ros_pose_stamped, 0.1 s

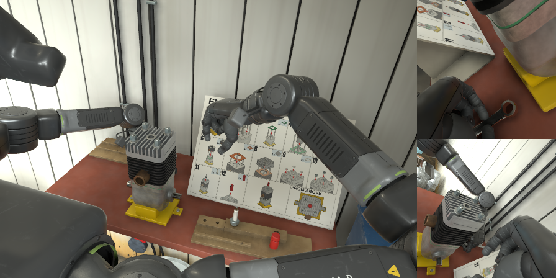R 456 -185 272, 13 23 -96, 48 84 26, 16, tips 15 25 124, 15 69 125, 7 43 74, -10 41 66, -21 40 59. L 620 22 -2, 2 0 -100, -4 100 0, 1, tips 18 -34 106, 18 -57 108, 6 -45 66, -10 -41 59, -22 -41 53. Base. Camera -108 -326 633, 82 23 -52, 30 -95 5
right_pose: {position: {x: 0.4557, y: -0.1851, z: 0.2718}, orientation: {x: 0.254, y: 0.958, z: 0.128, w: 0.033}}
right_gripper: {position: 0.0165}
right_thumb: {thumb_x: 0.0148, thumb_y: 0.0246, thumb_z: 0.1243}
right_index: {index_x: 0.0154, index_y: 0.0689, index_z: 0.1254}
right_middle: {middle_x: 0.0065, middle_y: 0.0432, middle_z: 0.0745}
right_ring: {ring_x: -0.0097, ring_y: 0.0406, ring_z: 0.0661}
right_little: {little_x: -0.0210, little_y: 0.0396, little_z: 0.0594}
left_pose: {position: {x: 0.6197, y: 0.0216, z: -0.0024}, orientation: {x: -0.022, y: 1.000, z: 0.002, w: 0.008}}
left_gripper: {position: 0.0015}
left_thumb: {thumb_x: 0.0176, thumb_y: -0.0343, thumb_z: 0.1060}
left_index: {index_x: 0.0185, index_y: -0.0569, index_z: 0.1077}
left_middle: {middle_x: 0.0065, middle_y: -0.0445, middle_z: 0.0656}
left_ring: {ring_x: -0.0103, ring_y: -0.0415, ring_z: 0.0587}
left_little: {little_x: -0.0215, little_y: -0.0411, little_z: 0.0529}
base: {forward: 0.0000, left: 0.0000, turn_left: 0.000}

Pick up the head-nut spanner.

right_pose: {position: {x: 0.4554, y: -0.1853, z: 0.2720}, orientation: {x: 0.254, y: 0.958, z: 0.128, w: 0.033}}
right_gripper: {position: 0.0162}
right_thumb: {thumb_x: 0.0149, thumb_y: 0.0244, thumb_z: 0.1243}
right_index: {index_x: 0.0154, index_y: 0.0691, index_z: 0.1254}
right_ring: {ring_x: -0.0098, ring_y: 0.0407, ring_z: 0.0653}
right_little: {little_x: -0.0213, little_y: 0.0396, little_z: 0.0590}
left_pose: {position: {x: 0.6203, y: 0.0098, z: 0.0013}, orientation: {x: -0.013, y: 1.000, z: 0.002, w: 0.008}}
left_gripper: {position: 0.0001}
left_thumb: {thumb_x: 0.0176, thumb_y: -0.0393, thumb_z: 0.1050}
left_index: {index_x: 0.0195, index_y: -0.0525, index_z: 0.1054}
left_middle: {middle_x: 0.0065, middle_y: -0.0445, middle_z: 0.0646}
left_ring: {ring_x: -0.0103, ring_y: -0.0425, ring_z: 0.0577}
left_little: {little_x: -0.0206, little_y: -0.0402, little_z: 0.0534}
